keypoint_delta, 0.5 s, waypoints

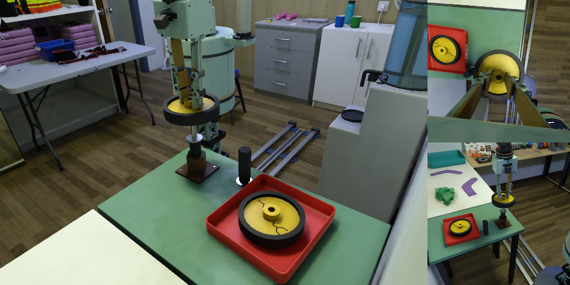R -76 303 730, 0 100 0, -73 0 69, 38. Camera 553, -2 53 85, 100 5 0

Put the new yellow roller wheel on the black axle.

R501525501493501505506501492
